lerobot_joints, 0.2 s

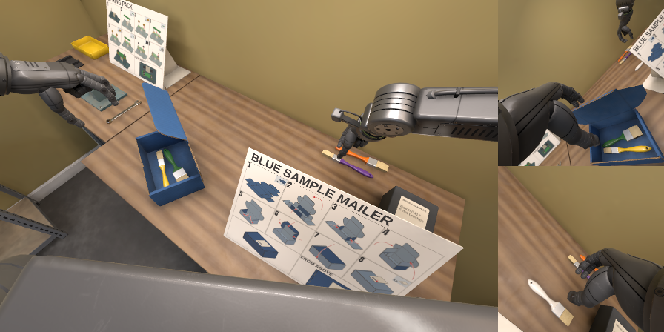R joints 114 53 -126 123 66 -65 97, 469 -205 197, -18 14 -97, 92 -34 -22, 32, tips 13 17 105, 20 62 106, 5 62 105, -9 34 56, -17 33 50. L joints 123 102 -102 126 108 -65 -14, 393 334 354, 13 -11 -98, -76 63 -18, 60, tips 12 -3 105, 20 -75 106, 5 -76 106, -8 -34 55, -18 -33 50. Torso joints 851. Base. Head 6 57. Camera 122 8 627, 54 5 -84, 10 -99 0
{"right_j1.pos": 113.6, "right_j2.pos": 53.3, "right_j3.pos": -126.2, "right_j4.pos": 122.8, "right_j5.pos": 66.3, "right_j6.pos": -64.8, "right_j7.pos": 97.2, "right_grip.pos": 40, "right_thumb_x.pos": 12.8, "right_thumb_y.pos": 17.2, "right_thumb_z.pos": 104.7, "right_index_x.pos": 19.7, "right_index_y.pos": 61.9, "right_index_z.pos": 105.6, "right_middle_x.pos": 5.2, "right_middle_y.pos": 61.7, "right_middle_z.pos": 105.4, "right_ring_x.pos": -8.6, "right_ring_y.pos": 34.0, "right_ring_z.pos": 55.6, "right_little_x.pos": -17.5, "right_little_y.pos": 33.1, "right_little_z.pos": 49.7, "left_j1.pos": 123.3, "left_j2.pos": 101.8, "left_j3.pos": -102.1, "left_j4.pos": 125.6, "left_j5.pos": 108.1, "left_j6.pos": -64.6, "left_j7.pos": -14.3, "left_grip.pos": 75, "left_thumb_x.pos": 12.4, "left_thumb_y.pos": -2.6, "left_thumb_z.pos": 104.9, "left_index_x.pos": 20.1, "left_index_y.pos": -75.4, "left_index_z.pos": 105.6, "left_middle_x.pos": 4.8, "left_middle_y.pos": -75.5, "left_middle_z.pos": 105.6, "left_ring_x.pos": -8.0, "left_ring_y.pos": -34.0, "left_ring_z.pos": 55.2, "left_little_x.pos": -18.0, "left_little_y.pos": -33.2, "left_little_z.pos": 50.0, "t1.pos": 850.8, "forward.pos": 0.0, "left.pos": 0.0, "turn_left.pos": 0.0, "pan.pos": 5.8, "tilt.pos": 57.3}

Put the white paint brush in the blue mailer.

{"right_j1.pos": 100.8, "right_j2.pos": 51.8, "right_j3.pos": -125.9, "right_j4.pos": 121.7, "right_j5.pos": 53.2, "right_j6.pos": -62.4, "right_j7.pos": 104.8, "right_grip.pos": 40, "right_thumb_x.pos": 12.9, "right_thumb_y.pos": 17.0, "right_thumb_z.pos": 104.7, "right_index_x.pos": 19.6, "right_index_y.pos": 61.6, "right_index_z.pos": 105.8, "right_middle_x.pos": 5.2, "right_middle_y.pos": 61.9, "right_middle_z.pos": 105.4, "right_ring_x.pos": -8.7, "right_ring_y.pos": 34.0, "right_ring_z.pos": 55.8, "right_little_x.pos": -17.2, "right_little_y.pos": 33.1, "right_little_z.pos": 49.0, "left_j1.pos": 123.3, "left_j2.pos": 101.8, "left_j3.pos": -102.1, "left_j4.pos": 125.6, "left_j5.pos": 108.2, "left_j6.pos": -64.6, "left_j7.pos": -14.3, "left_grip.pos": 75, "left_thumb_x.pos": 12.5, "left_thumb_y.pos": -3.1, "left_thumb_z.pos": 104.6, "left_index_x.pos": 20.1, "left_index_y.pos": -75.5, "left_index_z.pos": 105.6, "left_middle_x.pos": 4.8, "left_middle_y.pos": -75.7, "left_middle_z.pos": 105.6, "left_ring_x.pos": -8.0, "left_ring_y.pos": -33.9, "left_ring_z.pos": 54.7, "left_little_x.pos": -17.9, "left_little_y.pos": -33.2, "left_little_z.pos": 49.4, "t1.pos": 850.3, "forward.pos": -0.1, "left.pos": -0.1, "turn_left.pos": 0.0, "pan.pos": 5.8, "tilt.pos": 57.3}
